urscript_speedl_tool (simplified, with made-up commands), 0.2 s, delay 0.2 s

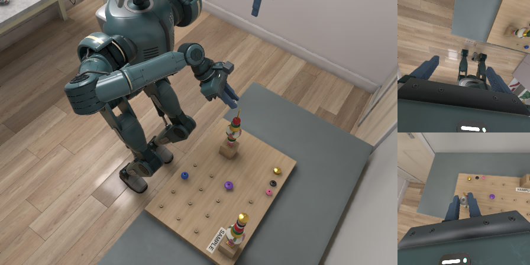R 166 796 670, 68 71 -18, -26 0 -97, 20. L 265 662 986, 0 100 0, -57 0 -82, 110. Base. Camera 1118, 6 82 57, 100 -7 0

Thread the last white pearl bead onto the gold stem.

right: speedl(in_tool([0.012, -0.002, 0.014, 0.00, 0.00, 0.00]), a=5)
right: rq_move(215)
left: speedl(in_tool([0.000, 0.000, 0.000, 0.00, 0.00, 0.00]), a=5)
left: rq_move(0)
set_base([0.000, 0.000, 0.00])
